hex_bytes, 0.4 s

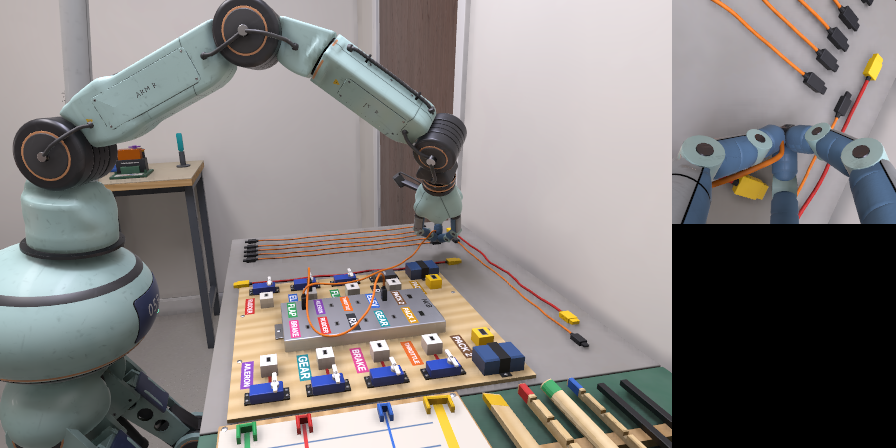R 200 318 874, 13 83 54, 94 -28 21, 2, tips 0 -8 145, 7 6 146, -8 6 147. Base. Camera 367, -1 31 95, 100 4 0

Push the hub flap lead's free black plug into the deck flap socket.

80C7EA7F38836E4931FFF800800800800800800800800800800800800
